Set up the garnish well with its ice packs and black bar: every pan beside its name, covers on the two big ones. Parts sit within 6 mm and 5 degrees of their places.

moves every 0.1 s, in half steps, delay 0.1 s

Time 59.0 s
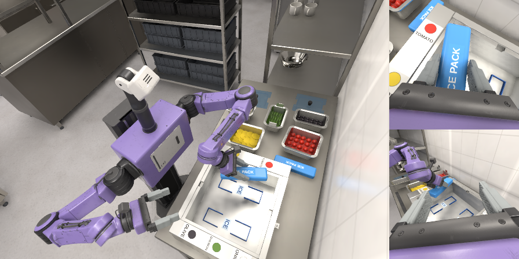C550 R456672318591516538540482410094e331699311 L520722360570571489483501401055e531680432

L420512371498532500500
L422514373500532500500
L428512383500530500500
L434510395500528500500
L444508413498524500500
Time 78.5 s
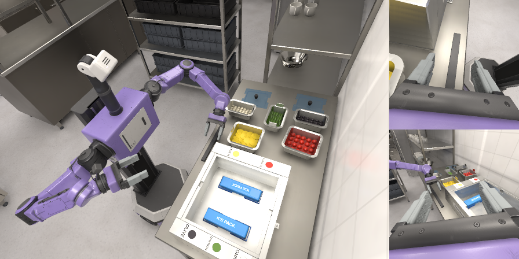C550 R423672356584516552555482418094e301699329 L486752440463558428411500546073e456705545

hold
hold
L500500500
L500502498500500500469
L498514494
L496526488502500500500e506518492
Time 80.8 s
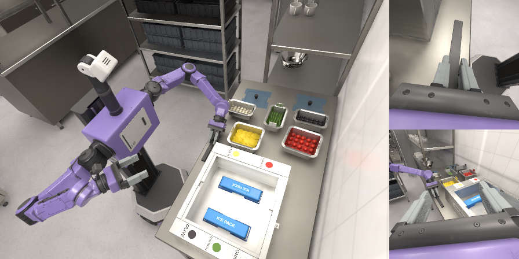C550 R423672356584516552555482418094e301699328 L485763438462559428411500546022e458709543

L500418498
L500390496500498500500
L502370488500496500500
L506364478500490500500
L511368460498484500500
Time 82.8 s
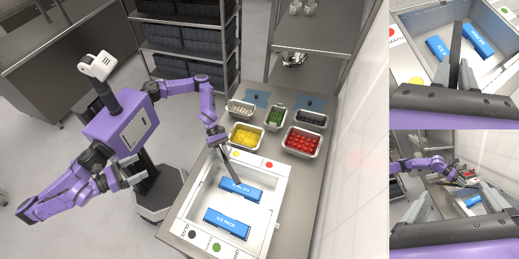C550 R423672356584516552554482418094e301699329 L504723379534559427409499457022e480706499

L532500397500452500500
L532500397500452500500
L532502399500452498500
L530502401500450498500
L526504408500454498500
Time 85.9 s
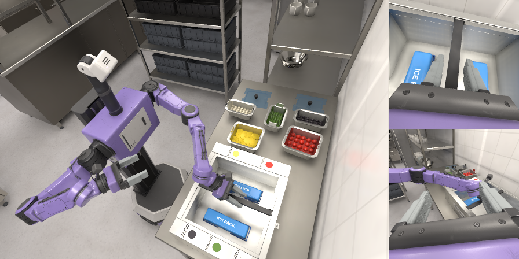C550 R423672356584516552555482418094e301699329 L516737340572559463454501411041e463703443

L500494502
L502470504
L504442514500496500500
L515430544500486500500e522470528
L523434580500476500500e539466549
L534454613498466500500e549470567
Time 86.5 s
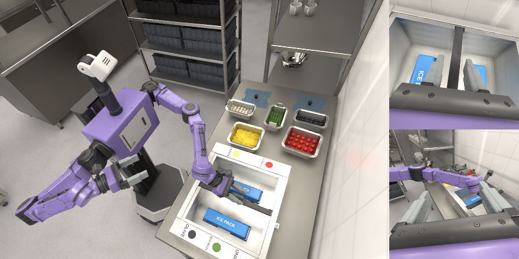C550 R423672356584516552555482418094e301699329 L517730342573559465456501410041e464700444

L540476635498460500500e551472575
L543490645500456500500e545472581
L543498647500454500500e539478577
L541500649502452498500
L539500649502452498500
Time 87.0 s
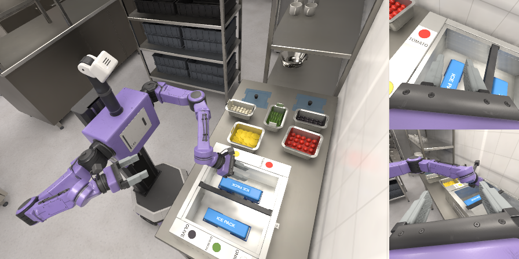C550 R423672356584516552555481418094e302699328 L525724370580558487484500401041e476693463

L539502649502452498500
L541500649500452500500
L539504649500452500500
L539506649500454500500
L537510649502454500500
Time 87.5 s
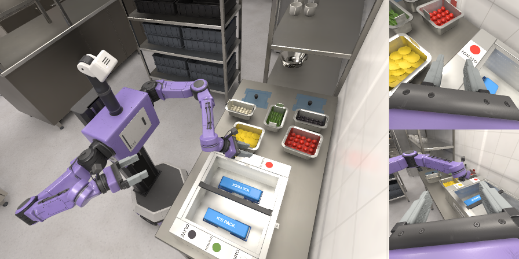C550 R423672356584516552555482418094e301699329 L533724400581557514517500401041e480688478

L537512649502454500500
L537516647502452500500
L535518647500452500500
L535520647500452500500
L533520647500454498500e499506562
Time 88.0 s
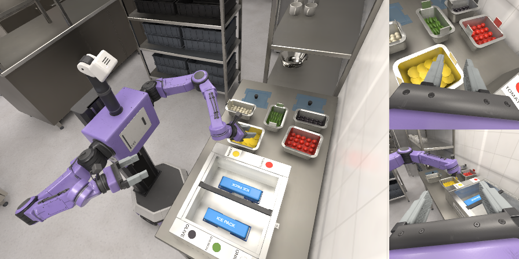C550 R423672356584516552555482418094e301699329 L540726430573557539547500412041e480686492

L533520645502454498500
L532520643502454500500
L532518641502454500500
L530516639502456500500
L526518628502460500500
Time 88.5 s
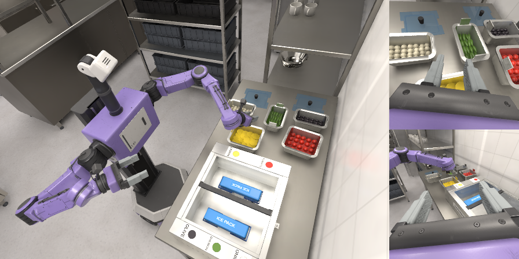C550 R423672356584516552555481418094e301699328 L547730460557556560573500431041e479688503

L524520614500464500500
L520522592500470500500
L515522572500476498500
L509516544
hold
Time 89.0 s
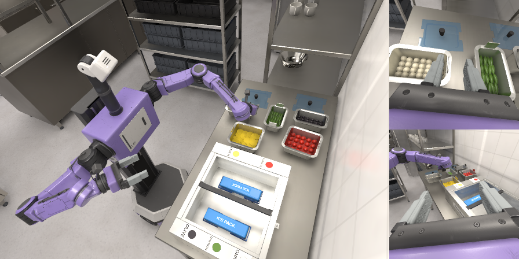C550 R423672356584516552555482418094e301699328 L551735480542556571586500449041e479690508

L500502508
hold
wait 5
L502500498
hold
hold
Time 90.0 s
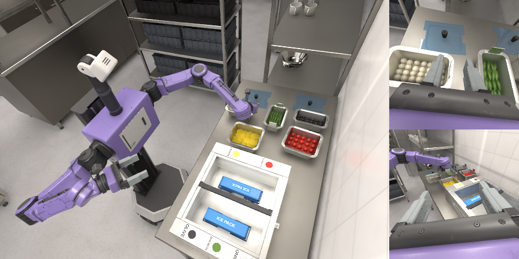C550 R423672356584516552555482418094e301699328 L552735482541556572587500451041e479690508

L500500500
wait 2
L500514508500498502492
L500528514
L500538516
L500540512
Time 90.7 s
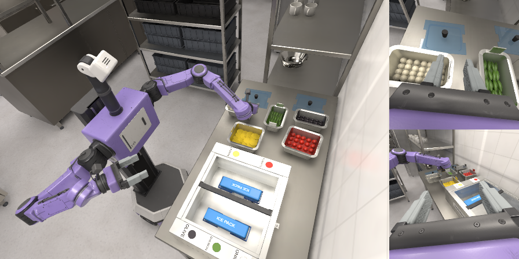C550 R423672356584516552555482418094e301699328 L552738483540556573587501451041e479692508

L500538506
L500534502
L500528500
L498524500
hold
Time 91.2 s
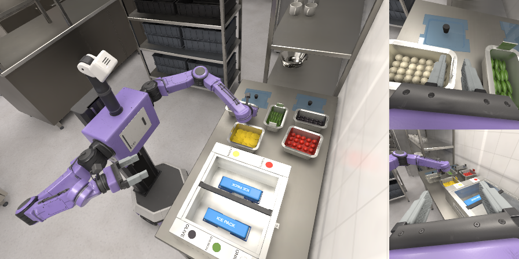C550 R423672356584516552555482418094e301699328 L552745484540556573587501451033e479695508

hold
L500502500
hold
hold
L500500500500500500468
hold
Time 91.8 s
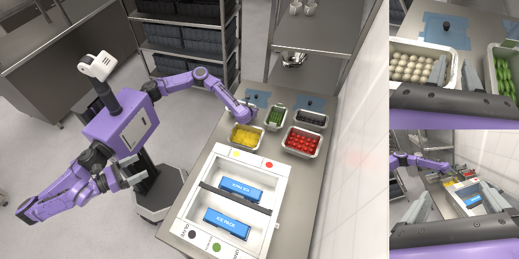C550 R423672356584516552555482418094e301699328 L552746484540556572587500451032e479695508

hold
hold
L500484498
L498456496
L494422484500504500500
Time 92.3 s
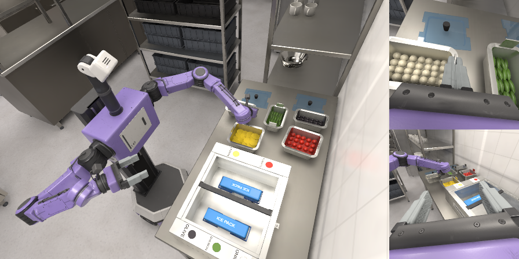C550 R424672356584516552555482418094e301699328 L552745484540556572587500451003e479694509

L483398464502510500500
L473392438502518500500e496446494
L463402415502526500500e498452486
L456416397502530500500
L452432385500534500500
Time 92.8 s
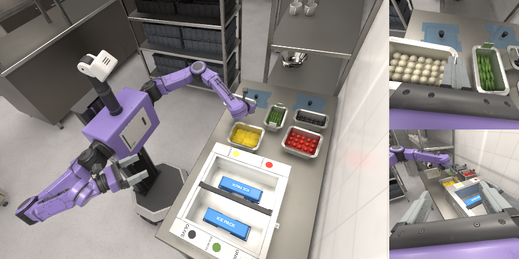C550 R423672356584516552555482418094e301699329 L547725472550556566580500440003e478684507

L450442379500536502500
L446450375502538502500
L446454373502538500500
L444460373502540500500
L444464371500540500500
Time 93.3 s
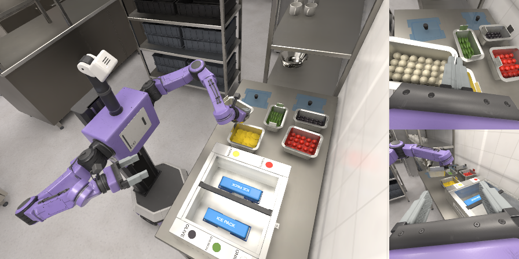C550 R423672356584516552555482418094e301699329 L536715446565556551562500421003e478678499

L444468371502540502500
L444468369502540500500
L444468369502540500500
L442472367500540500500
L440478367500540500500
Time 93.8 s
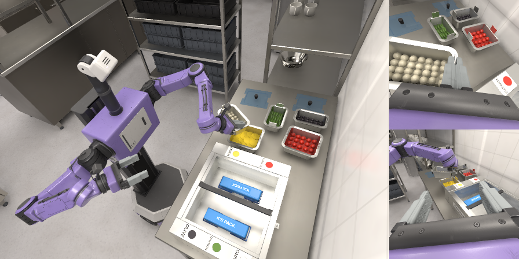C550 R423672356584516552555482418094e301699329 L525709419577556531537500407003e478675486

L440486367502540500500e493510426
L440492367502540500500
L440496367502540500500
L440498367502540500500
L442498373502538500500
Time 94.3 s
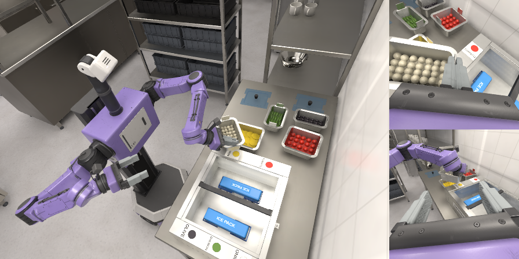C550 R424672356584516552555482418094e301699329 L512707392582556509510500401003e476677470

L446498385502536500500
L454498401500530500500
L463500419500526500500
L473500442500518500500
L485498468
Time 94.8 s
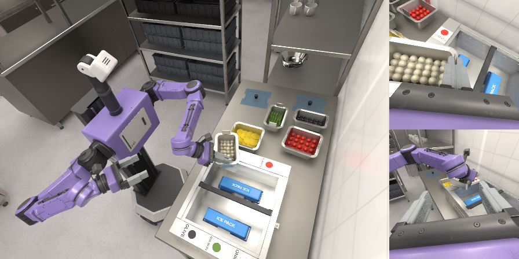C550 R423672356584516552555482418094e301699329 L503707371582556491489500401003e472681459

hold
hold
hold
L500498502502500498500
hold
B504500497
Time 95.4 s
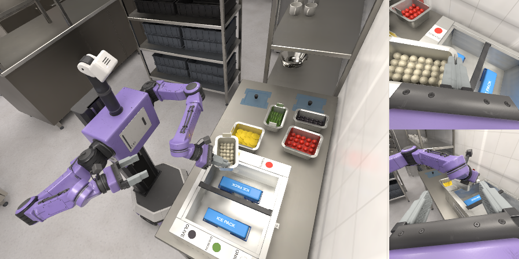C550 R423672356584516552555482418094e301699329 L503707370582556490488500401003e472681458

B513500488
L500500500504500500500 B527499475
L504504494 B540499463
R506504492 B551498454
B558497447
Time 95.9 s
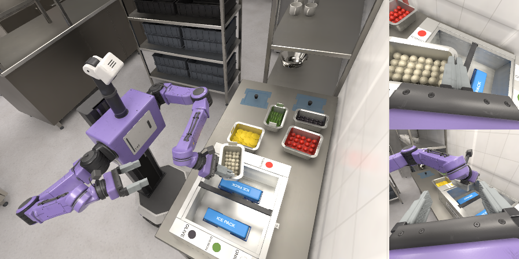C550 R428672343589516544546481413094e304699327 L508707349581556482478500402003e486681439

B562497442
L496496498 B562497444
R496500500 L496496500 B559497447
B552497452
R496498502 B542498462
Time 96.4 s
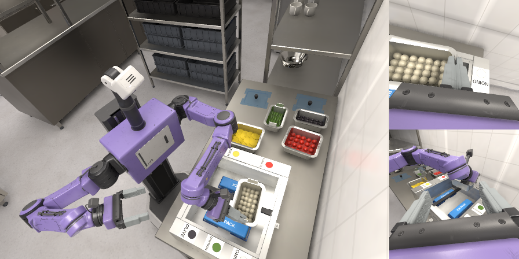C550 R433672314596516525528482406094e308699325 L513708304575557466459501409003e509681398

B530499475
R496496508 L496494508 B516499488
L500494510
hold
hold
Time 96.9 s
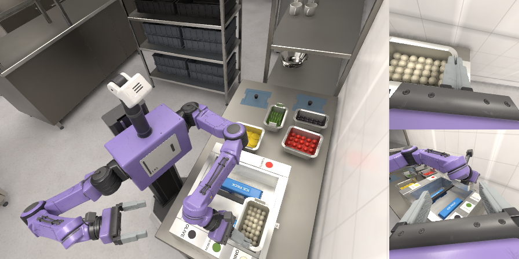C550 R434672308597516520523482405094e309699324 L513707293574556463454501411003e514681387

R500500500
hold
hold
hold
L498500504 B500500500
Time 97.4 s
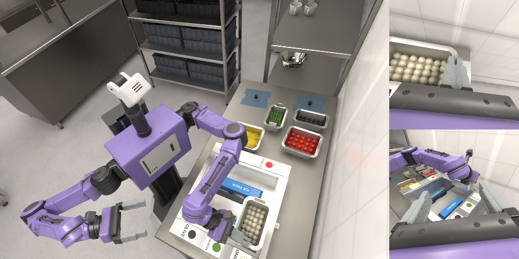C550 R433672308597516520523482404094e309699324 L513707293574556462454501411003e514681387

L498518504
L498538504
L498554504
L500558506
L500556504502500498500
